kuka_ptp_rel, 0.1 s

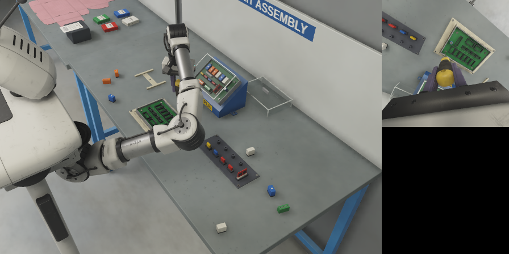R joints 38 106 -68 99 -69 109 -157, 689 111 201, 0 -1 -100, -70 71 -1, 31. Torso joints 554. Base. Camera 111 -853 1044, 40 62 -68, 83 -55 -1

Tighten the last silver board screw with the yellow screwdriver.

PTP_REL {A1 0.33, A2 0.41, A3 -0.61, A4 0.20, A5 0.33, A6 -0.74, A7 5.13}
GRIP(21.7)
